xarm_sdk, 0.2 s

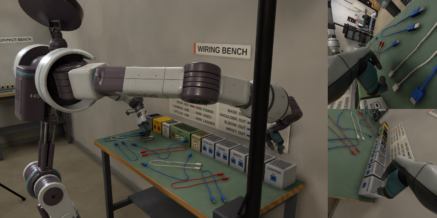R 762 -583 206, 37 -10 -92, 27 96 0, 14, tips 21 34 153, 23 83 155, 8 54 93. L 675 281 49, 41 -37 -83, 63 78 -3, 14, tips 24 -34 133, 26 -82 135, 9 -55 93. Base. Camera -370 -1276 739, 58 77 -27, 80 -60 -2
right.set_servo_cartesian([762.3, -582.6, 205.9, -179.9, 22.5, 164.4])
right.set_gripper_position(101)
right.move_thumb(21.5, 33.9, 153.3)
right.move_index(23.1, 82.5, 154.7)
right.move_middle(8.3, 54.2, 92.5)
left.set_servo_cartesian([675.3, 280.8, 49.3, -178.1, 33.6, 141.9])
left.set_gripper_position(101)
left.move_thumb(24.0, -34.0, 133.1)
left.move_index(25.6, -82.4, 135.4)
left.move_middle(8.7, -54.7, 93.2)
base.move(0.0, 0.0, 0.0)

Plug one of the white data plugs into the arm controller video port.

right.set_servo_cartesian([762.2, -582.6, 205.9, -179.9, 22.5, 164.4])
right.move_thumb(21.5, 34.4, 153.3)
right.move_index(23.0, 82.4, 154.6)
right.move_middle(8.1, 54.4, 92.0)
left.set_servo_cartesian([675.5, 280.1, 30.9, -178.4, 33.2, 142.0])
left.set_gripper_position(100)
left.move_thumb(24.0, -34.0, 133.0)
left.move_index(25.6, -82.0, 135.2)
left.move_middle(8.7, -54.8, 93.2)
base.move(-0.1, 0.0, 0.0)
